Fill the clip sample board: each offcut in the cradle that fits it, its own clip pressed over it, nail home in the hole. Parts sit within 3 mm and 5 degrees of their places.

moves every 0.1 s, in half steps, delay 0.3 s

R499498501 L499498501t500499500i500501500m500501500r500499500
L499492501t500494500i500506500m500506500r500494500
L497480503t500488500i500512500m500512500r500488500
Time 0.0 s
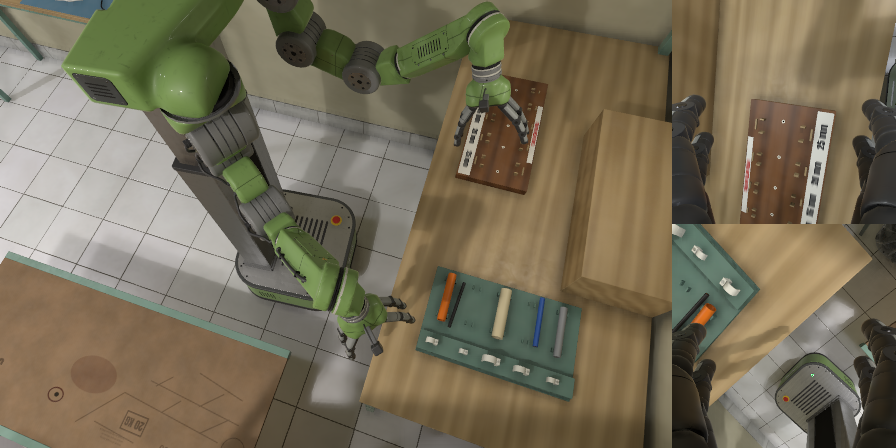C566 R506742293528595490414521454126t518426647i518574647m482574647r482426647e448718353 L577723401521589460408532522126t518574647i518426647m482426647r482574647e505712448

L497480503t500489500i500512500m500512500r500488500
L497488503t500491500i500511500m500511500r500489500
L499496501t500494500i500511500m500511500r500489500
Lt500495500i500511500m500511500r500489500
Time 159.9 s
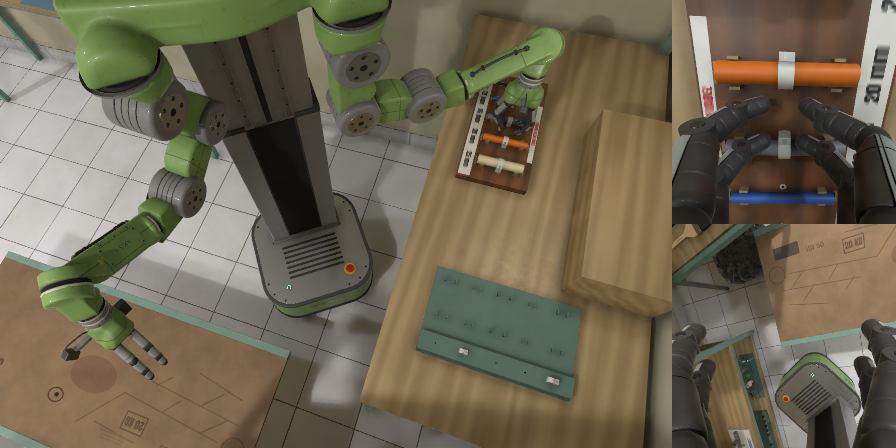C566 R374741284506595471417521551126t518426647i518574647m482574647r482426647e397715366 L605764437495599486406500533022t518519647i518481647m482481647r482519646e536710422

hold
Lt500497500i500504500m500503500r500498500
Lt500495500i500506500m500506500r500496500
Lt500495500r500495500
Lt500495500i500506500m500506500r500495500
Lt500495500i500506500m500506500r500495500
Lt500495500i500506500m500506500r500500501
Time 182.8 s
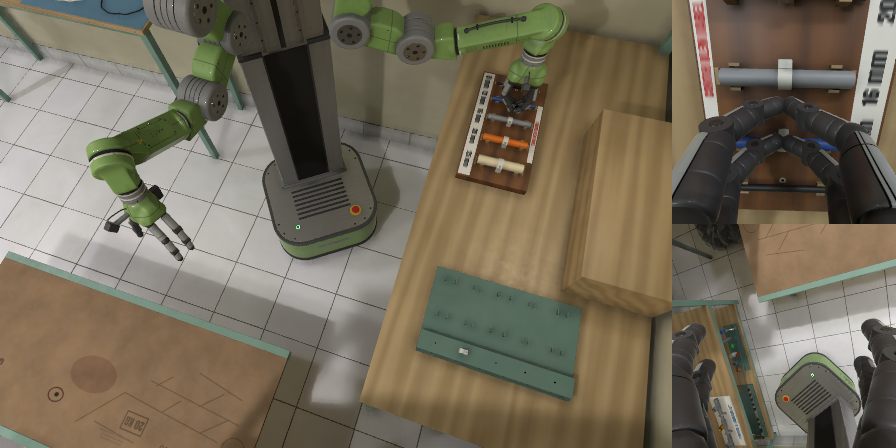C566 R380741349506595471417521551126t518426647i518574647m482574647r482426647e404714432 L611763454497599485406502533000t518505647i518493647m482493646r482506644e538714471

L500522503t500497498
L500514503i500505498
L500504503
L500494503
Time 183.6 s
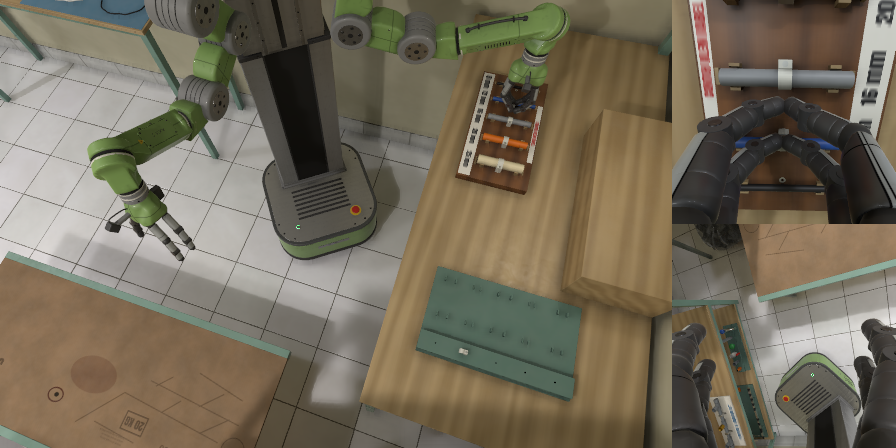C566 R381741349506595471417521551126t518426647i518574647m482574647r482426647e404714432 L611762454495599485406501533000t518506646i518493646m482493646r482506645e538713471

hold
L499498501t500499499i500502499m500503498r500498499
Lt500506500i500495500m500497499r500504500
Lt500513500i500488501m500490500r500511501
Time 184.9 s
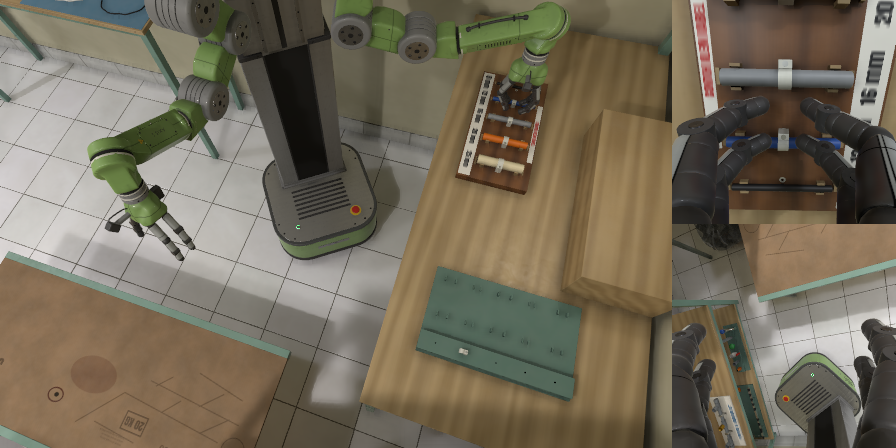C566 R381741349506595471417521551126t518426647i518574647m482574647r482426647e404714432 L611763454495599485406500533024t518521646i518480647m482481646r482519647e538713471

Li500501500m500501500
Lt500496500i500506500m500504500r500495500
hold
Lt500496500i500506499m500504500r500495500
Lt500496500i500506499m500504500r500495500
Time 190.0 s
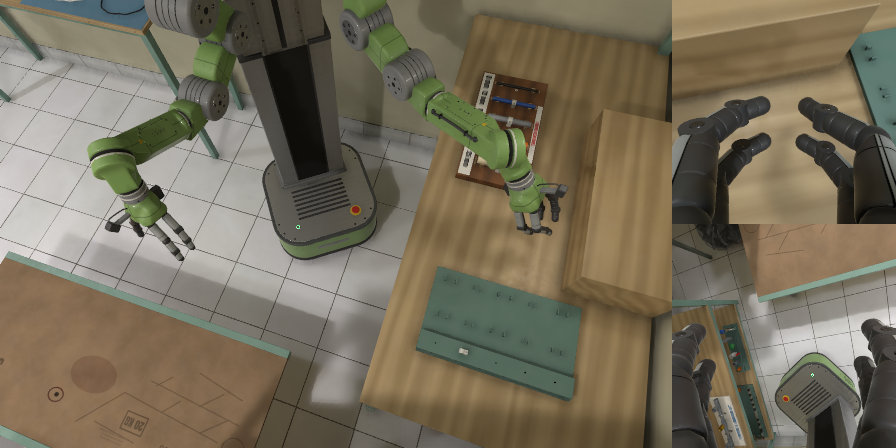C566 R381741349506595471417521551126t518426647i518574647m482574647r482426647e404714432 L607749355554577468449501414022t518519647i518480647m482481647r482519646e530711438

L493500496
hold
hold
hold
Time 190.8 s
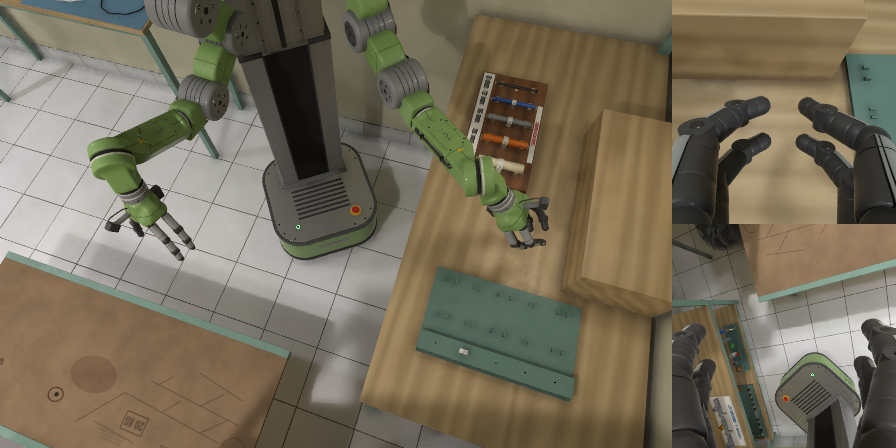C566 R381741349506595471417521551126t518426647i518574647m482574647r482426647e404714432 L602750349566572476466500406022t518519647i518480647m482481647r482519646e526711433

L500500503
hold
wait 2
B504496500
B511488500
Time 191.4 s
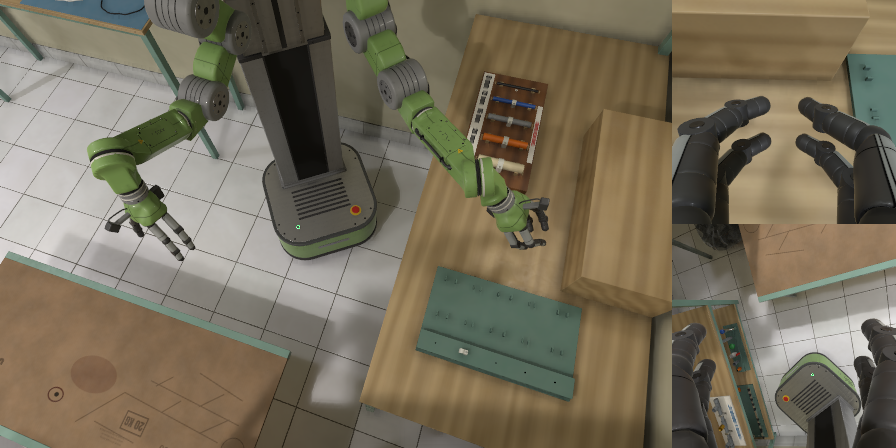C566 R381741349506595471417521551126t518426647i518574647m482574647r482426647e404714432 L602751349566572477467500406022t518519647i518480647m482481647r482519646e526711432

B519478500
B526469500
B533461500
B538456500
B542451500
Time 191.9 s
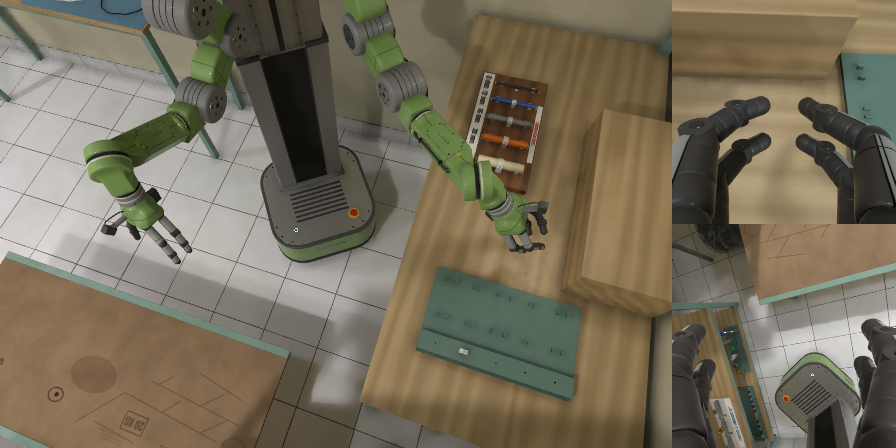C566 R379740346506595470417521551126t518426647i518574647m482574647r482426647e401714427 L600751345565572477467500406022t518519647i518480647m482481647r482519646e523711427

B544449500
B546447500
B545449500
B543451500
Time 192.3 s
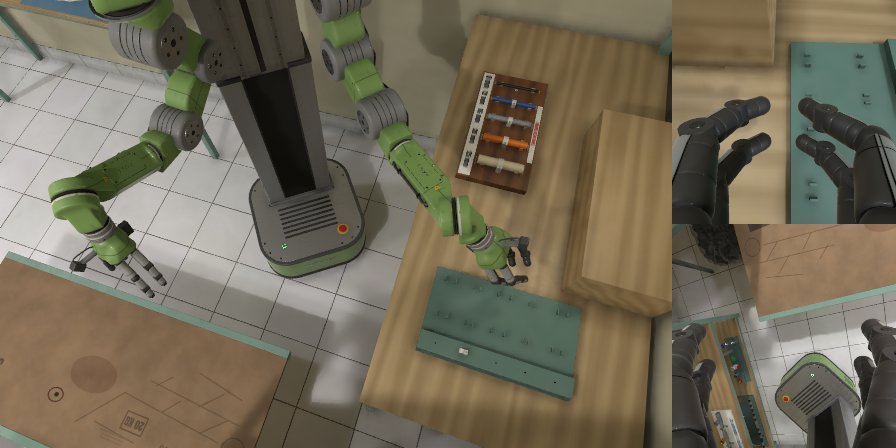C566 R365742325506595471417521551126t518426647i518574647m482574647r482426647e389714408 L586751324566572477467500406022t518519647i518480647m482481647r482519646e511711408

B539455499
B534460499
B528468500
B521476500
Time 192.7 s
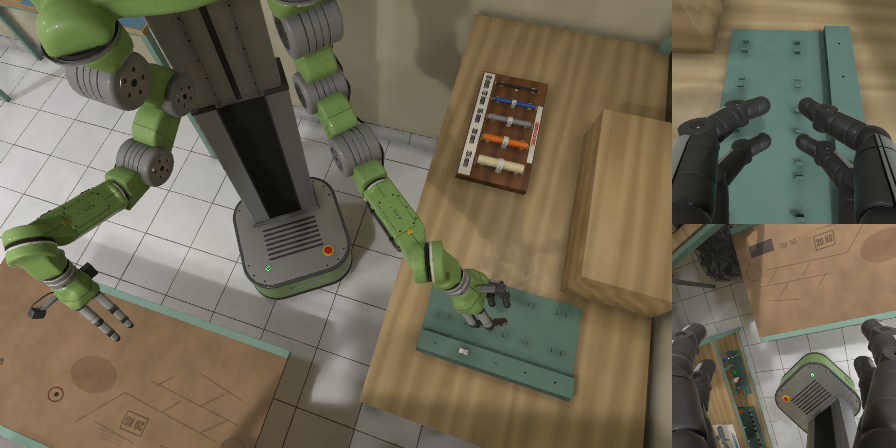C566 R350742301506595471417521551126t518426647i518574647m482574647r482426647e374714384 L571751301566572477467500406022t518519647i518480647m482481647r482519646e495711385

B513485500
hold
hold
hold
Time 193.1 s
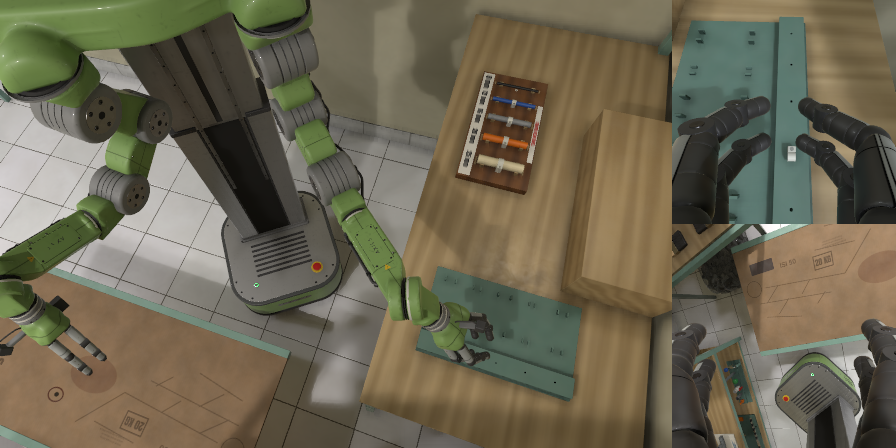C566 R339742286506595471417521551126t518426647i518574647m482574647r482426647e364713369 L560751285566572477467501406022t518519647i518480647m482481647r482519646e485711369

hold
hold
hold
hold
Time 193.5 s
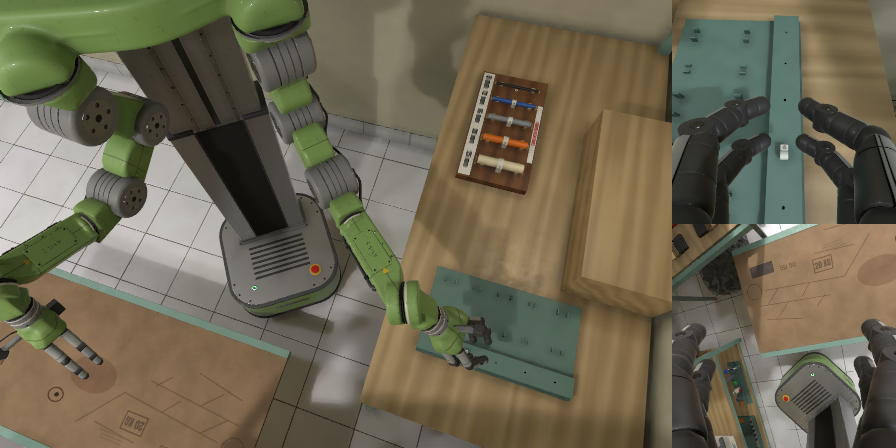C566 R339741285506595470417521551126t518426647i518574647m482574647r482426647e362713368 L560751284566572477467500406022t518519647i518480647m482481647r482519646e484711368

hold
hold
hold
L500502503
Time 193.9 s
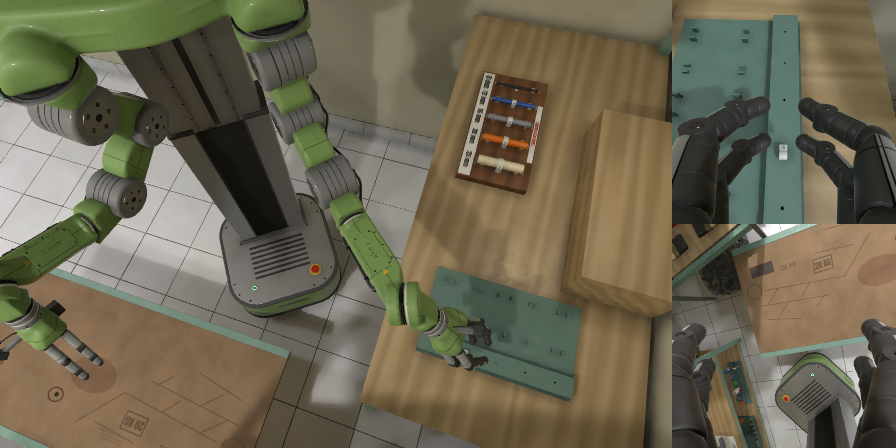C566 R338742284506595471417521551126t518426647i518574647m482574647r482426647e362714367 L560751283566572477467500406022t518519647i518480647m482481647r482519646e484711367

L499520501
L499540501
L499552501
L500552503
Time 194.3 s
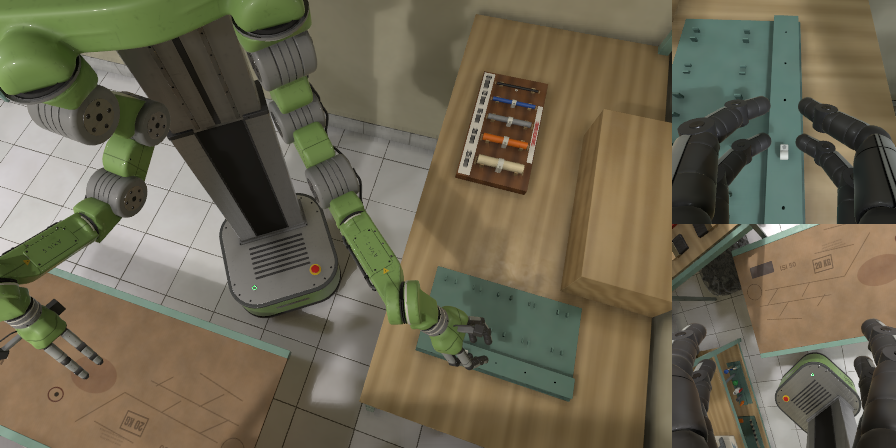C566 R338741285506595471417521551126t518426647i518574647m482574647r482426647e362714367 L560751284566572477467500406022t518519647i518480647m482481647r482519646e484711368

L498542504
L498528504
L500512503
hold
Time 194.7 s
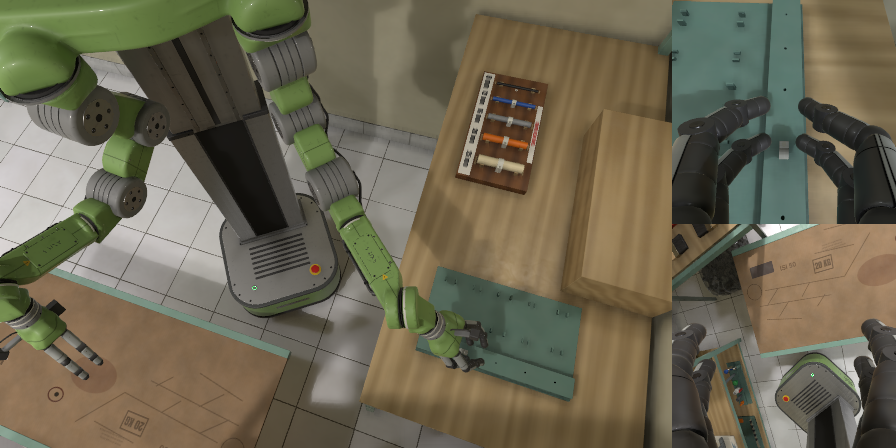C566 R338741284506595471417521551126t518426647i518574647m482574647r482426647e362714367 L560760284566572477467500406022t518519647i518480647m482481647r482519646e484713368

L499502501
hold
Lt500497500i500503500m500503500r500498500
L499500501t500495500i500505500m500505500r500496500
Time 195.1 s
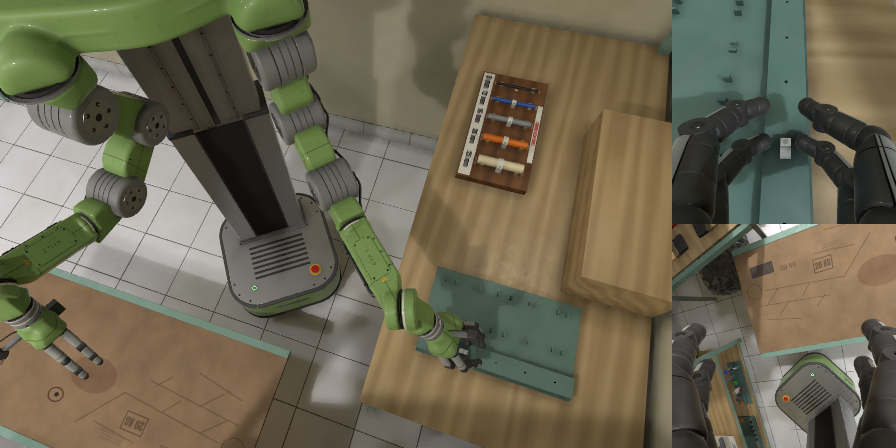C566 R338741285506595471417521551126t518426647i518574647m482574647r482426647e362714367 L560764284566572477467500406022t518519647i518480647m482481646r482519646e484714368

L497498500t500495500i500505500
Lt500495500i500506500m500505500r500496500
Lt500495500i500506500m500505500r500496500
Lt500495500i500506500m500505500r500496500
Lt500495500i500506500m500506500r500496500
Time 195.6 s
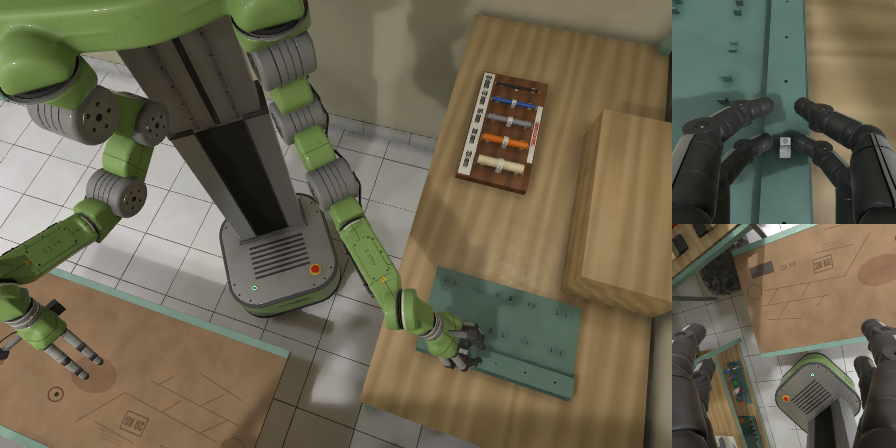C566 R338741285506595471417521551126t518426647i518574647m482574647r482426647e362714367 L560764284566572477467500406016t518516647i518483647m482482647r482517646e484714368

Lt500495500i500506500m500506500r500496500
Lt500495500i500505500m500501500r500501500
Lt500498498i500505497m500506497r500495498
Lt500496497i500507495m500509495r500492496
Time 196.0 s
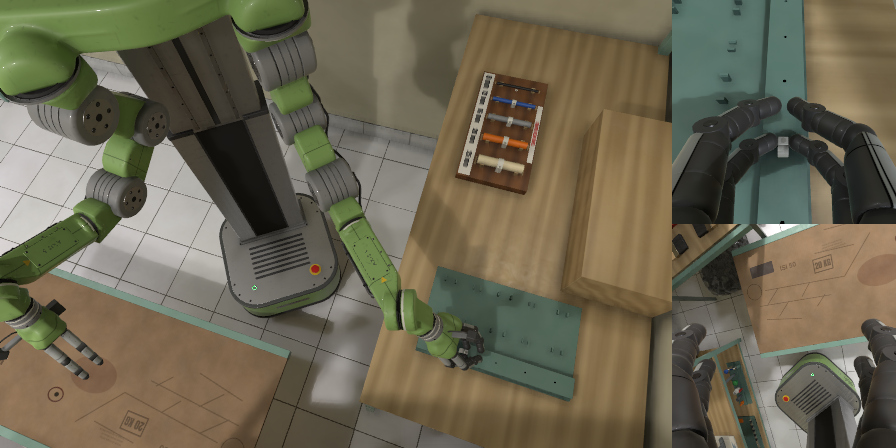C566 R338741284506595471417521551126t518426647i518574647m482574647r482426647e362714367 L559764284566572477467500406002t518509647i518491647m482488647r482512646e484714367

Lt500499498i500504497m500505497r500495498
hold
hold
Li500503499
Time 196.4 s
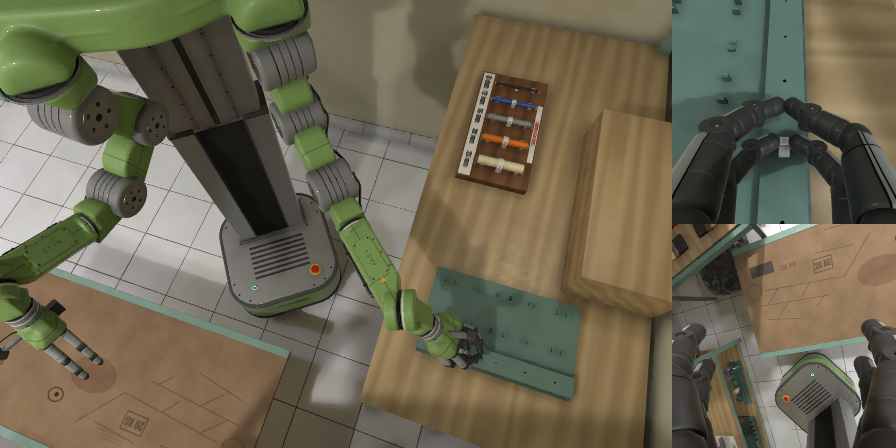C566 R338741284506595471417521551126t518426647i518574647m482574647r482426647e362714367 L559764284566572477467500406000t518507646i518494647m482489647r482512646e484714367

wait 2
L500492500
L500484500
L500476503
L500474503
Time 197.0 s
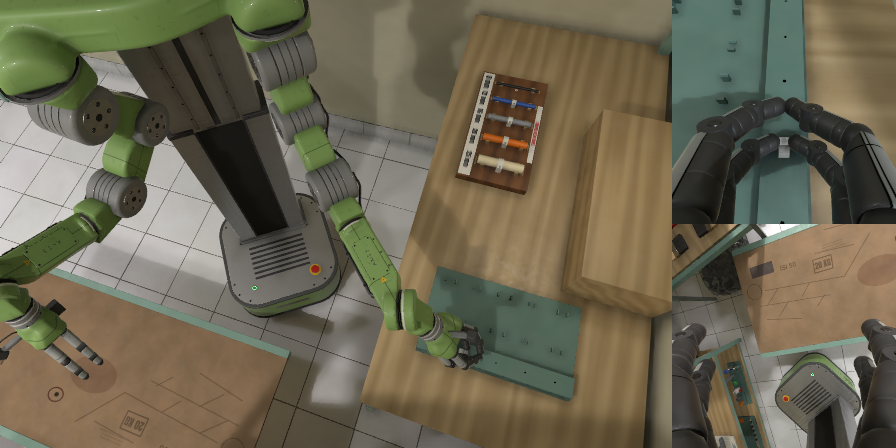C566 R338741284506595471417521551126t518426647i518574647m482574647r482426647e362714367 L559764284566572477467500406000t518507646i518494646m482489646r482512646e484714368

L500468503
L500466503
L500476503
hold
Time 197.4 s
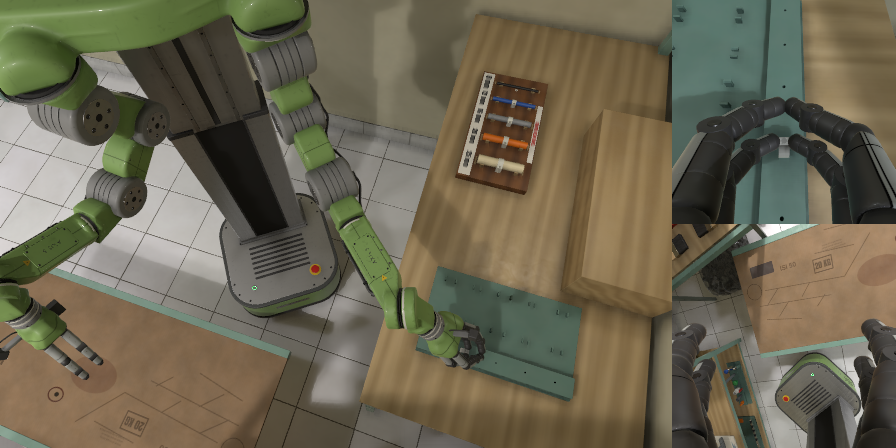C566 R338741284506595471417521551126t518426647i518574647m482574647r482426647e362714367 L559760284566572477467500406000t518507646i518494646m482489646r482512646e484713368

hold
hold
L504474502500504500500
L513452505500508500500
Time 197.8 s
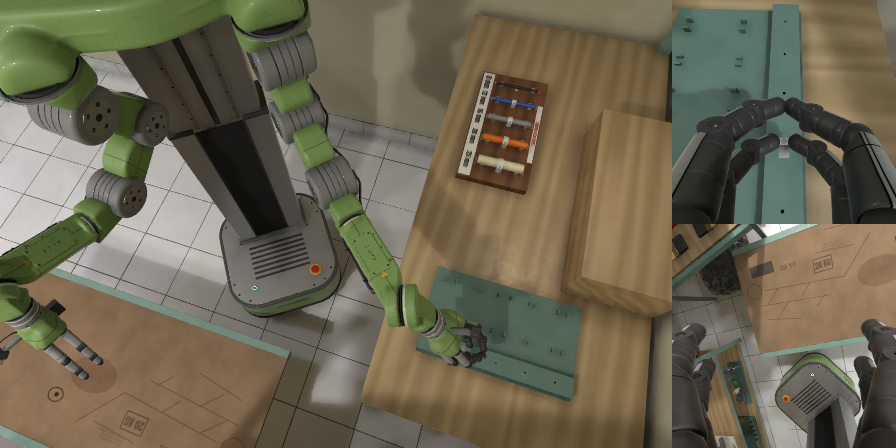C566 R338741284506595471417521551126t518426647i518574647m482574647r482426647e362714367 L559755284566572477467500406000t518507646i518494646m482489646r482512646e484712368

L535456511499520501500
L556478518501532501500
L570490521500538500500
L570490521499540499500
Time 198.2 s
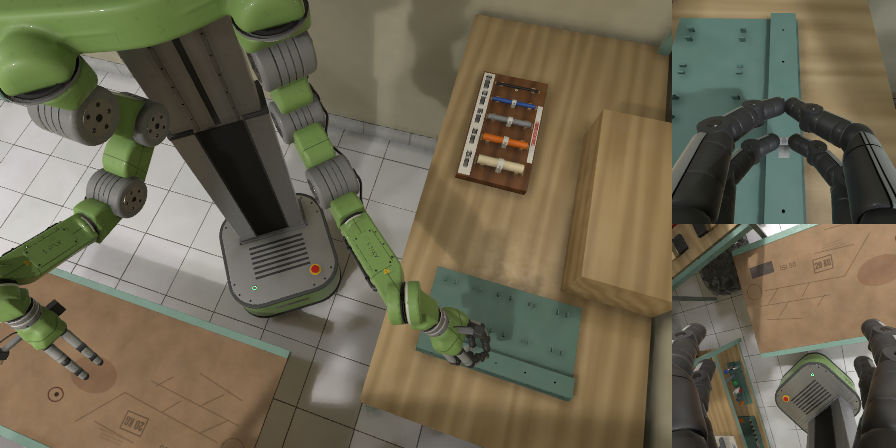C566 R338741284506595471417521551126t518426647i518574647m482574647r482426647e362714367 L561751284565572475464500407000t518507646i518494646m482489646r482512646e484711368

L566492526499538501500
L560490531499540501500
L553492541499540499500
L547492549499540499500
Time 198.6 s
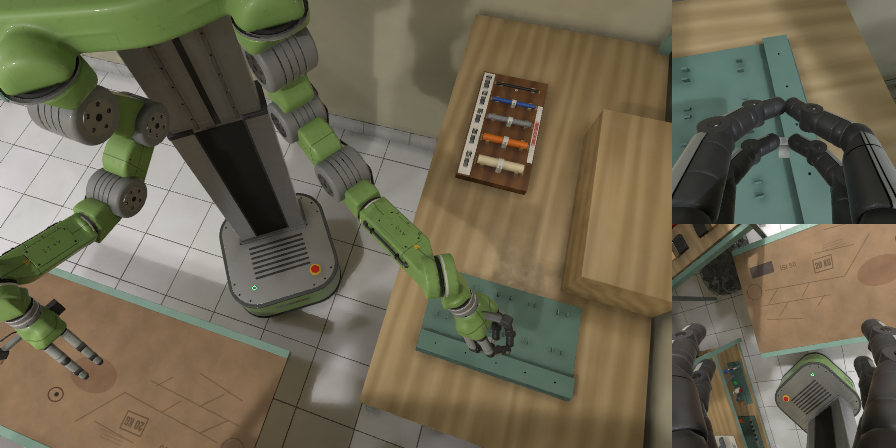C566 R338741285506595471417521551126t518426647i518574647m482574647r482426647e362714367 L573748287557572460442500418000t518507646i518494646m482489646r482512646e491711373

L540494556500540500500
L534494562500540500500
L525498570500540500500
L519498578500540500500
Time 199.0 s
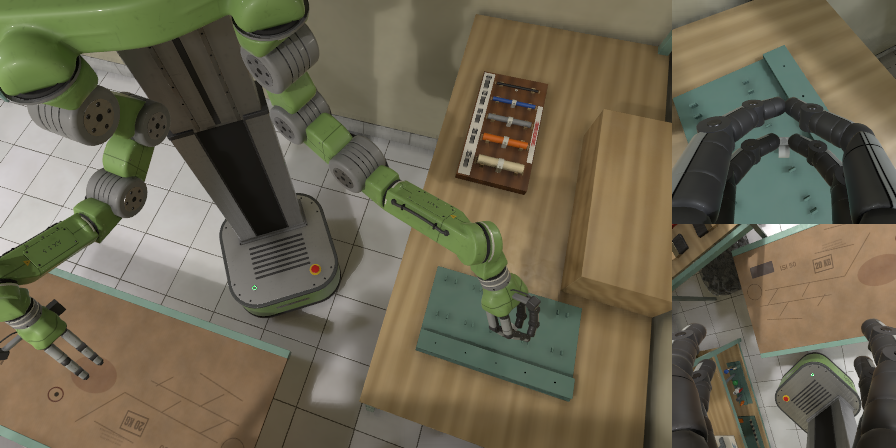C566 R338741284506595471417521551126t518426647i518574647m482574647r482426647e362714367 L584746294543572446422500437000t518507646i518494646m482489646r482512646e499710378

L511500587500540500500
L506502594500540500500
L499504600500540500500
L493504606501540501500
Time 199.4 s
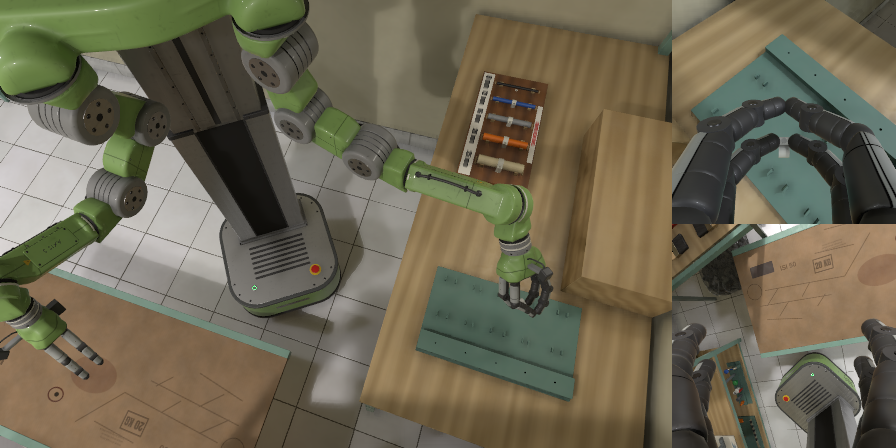C566 R339741285506595471417521551126t518426647i518574647m482574647r482426647e362714367 L589746305529572437409500458000t518507646i518494646m482489646r482512646e506709385

L486504610501538501500
L482506611501538501500
L476508611501536501500
L474506611501534501500
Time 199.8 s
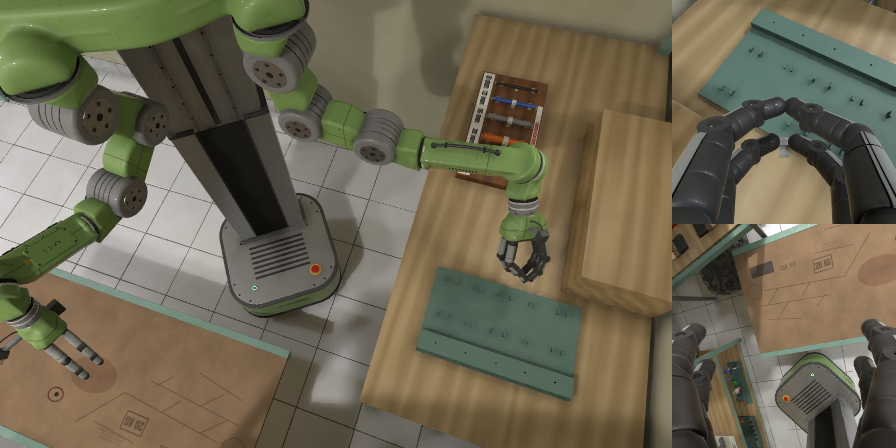C566 R339741285506595471417521551126t518426647i518574647m482574647r482426647e362714367 L590747327509572431401501488000t518507646i518494646m482489646r482512646e511707394

L472508610501534501500
L474510606501534501500
L477514586503528503500
L483516560503520503500
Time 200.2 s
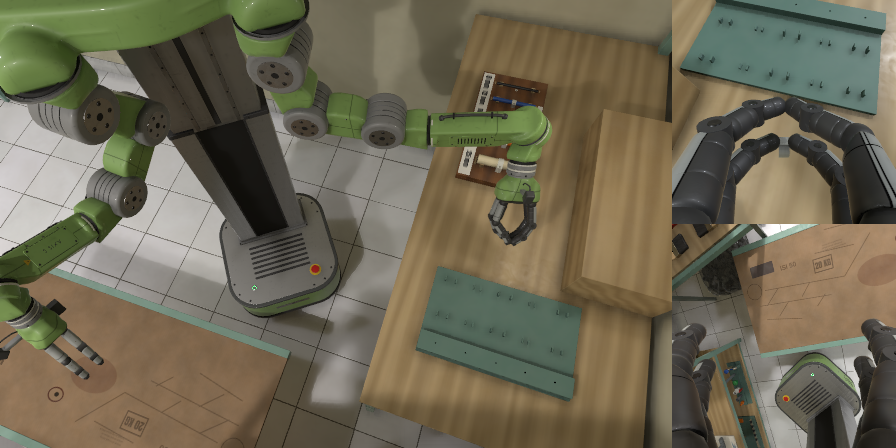C566 R339741285506595471417521551126t518426647i518574647m482574647r482426647e362714367 L586748347494572430401501510000t518507646i518494646m482489646r482512646e514705403

L489512532
hold
hold
hold
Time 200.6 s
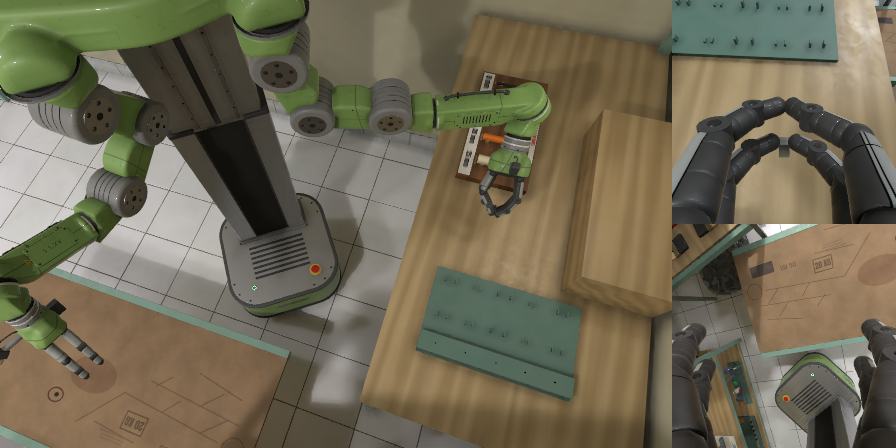C566 R339741285506595471417521551126t518426647i518574647m482574647r482426647e362714367 L581751367478571434405501532000t518507646i518494646m482489646r482512646e517702409

hold
hold
hold
L496496501
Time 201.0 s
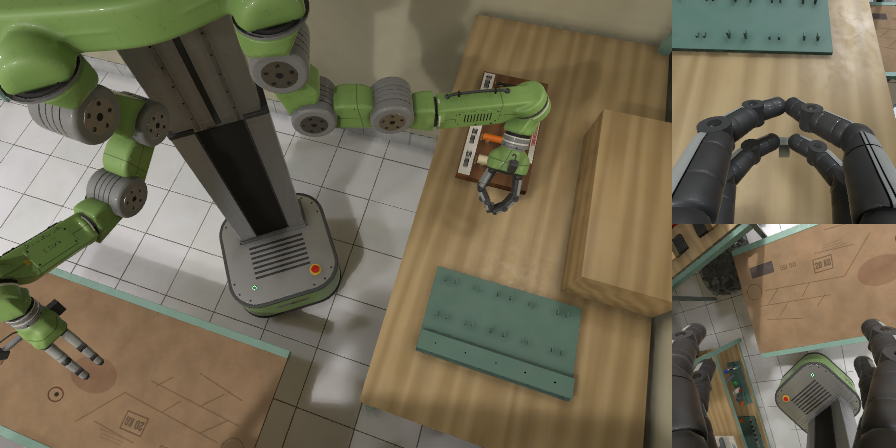C566 R339741284506595471417521551126t518426647i518574647m482574647r482426647e362714367 L580751369477572434406500533000t518507646i518494646m482489646r482512646e518702410

hold
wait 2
B498501500
B494505500
B486511500
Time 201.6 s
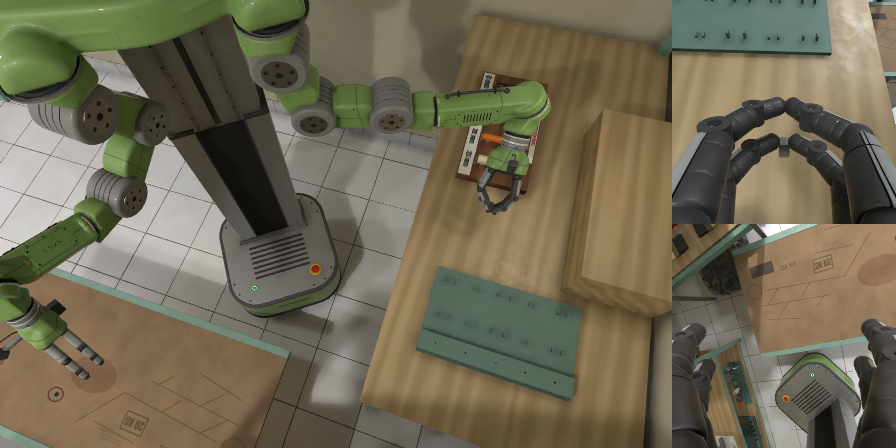C566 R339741285506595471417521551126t518426647i518574647m482574647r482426647e362714367 L580751369477572435406500533000t518507646i518494646m482489646r482512646e518702409

B478517500
B471522499
B465527499
L501500504 B458531500
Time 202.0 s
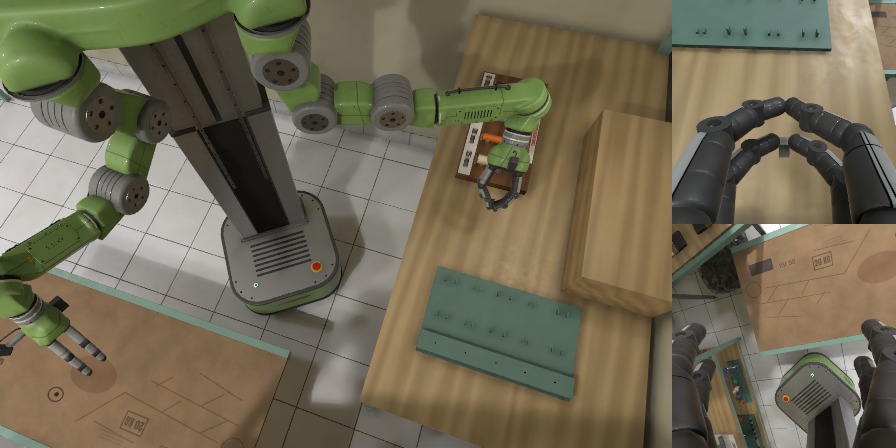C566 R339742287506596471417521551126t518426647i518574647m482574647r482426647e364714370 L581751371477572435406500533000t518507646i518494646m482489646r482512646e519702412

B453535500
B449539499
B446542499
B443543500
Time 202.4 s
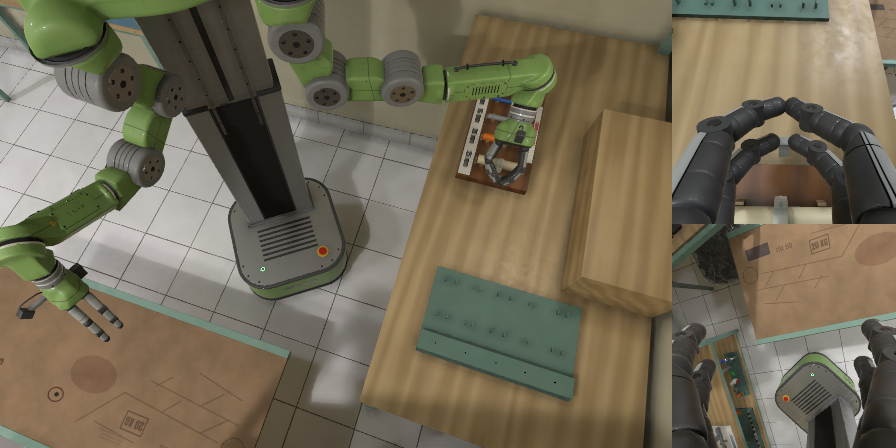C566 R347741307506595471417521551126t518426647i518574647m482574647r482426647e370713387 L588751391477572435406500533000t518507646i518494646m482489646r482512646e525702429

B442544500
B441544499
B442544499
B444543499
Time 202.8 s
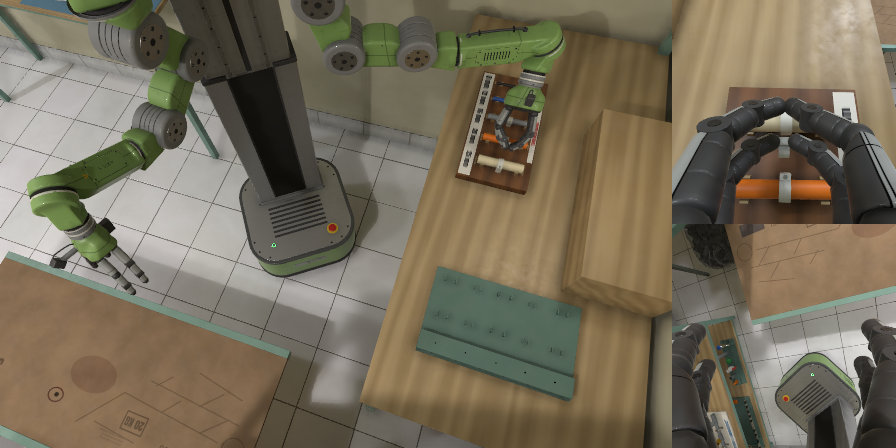C566 R357741333506595471417521552126t518426647i518574647m482574647r482426647e380714412 L599751417477572435406500533000t518507646i518494646m482489646r482512646e535702454

B447541499
B451537500
B455533500
B461530500
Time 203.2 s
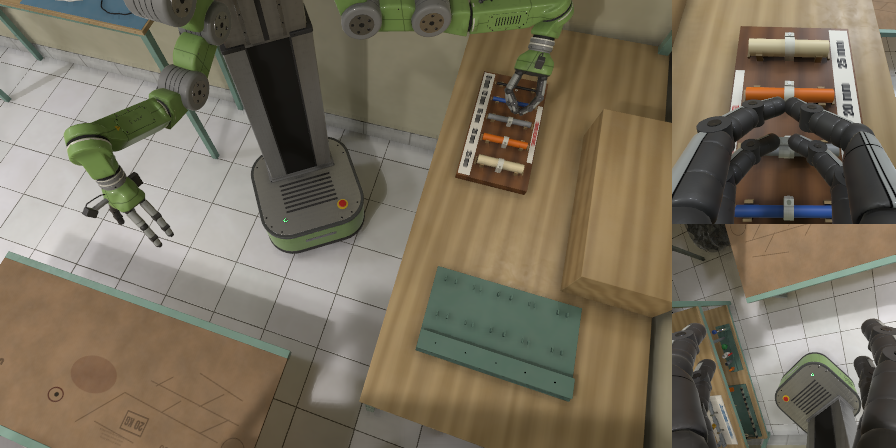C566 R368741362506595470417521552126t518426647i518574647m482574647r482426647e390714440 L610751444477572434406500534000t518507646i518494646m482489646r482512646e546702482

B467526499
B474520500
B481514500
B488509500
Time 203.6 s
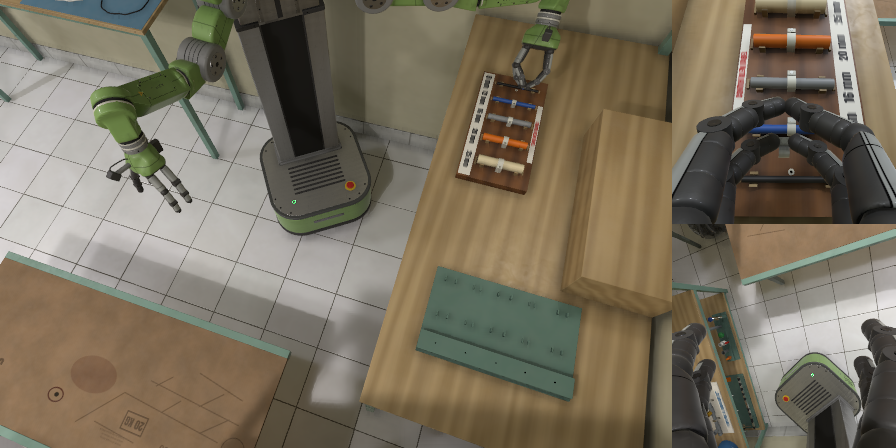C566 R376741383506595470417521552126t518426647i518574647m482574647r482426647e399714462 L618751465477572434406500534000t518507646i518494646m482489646r482512646e554702504

hold
hold
hold
hold
